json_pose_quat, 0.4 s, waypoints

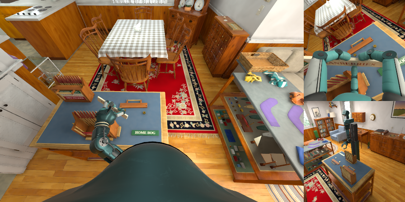R 448 218 1147, 83 -17 -53, -54 -50 -68, 35, tips 0 -19 135, 17 10 133, -33 19 143. Base. Camera 103 1 1693, 59 1 -81, 1 -100 0
{"arm": {"position": [0.448, 0.218, 1.147], "rotation": [0.174, -0.738, 0.471, -0.450], "gripper": 0.035, "thumb": [0.000, -0.019, 0.135], "index": [0.017, 0.010, 0.133], "middle": [-0.033, 0.019, 0.143]}, "base": [0.000, 0.000, 0.000]}

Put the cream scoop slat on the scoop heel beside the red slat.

{"arm": {"position": [0.388, 0.308, 1.142], "rotation": [0.170, -0.770, 0.320, -0.525], "gripper": 0.021, "thumb": [0.000, -0.017, 0.134], "index": [0.015, 0.008, 0.132], "middle": [-0.022, 0.013, 0.138]}, "base": [0.000, 0.000, 0.001]}
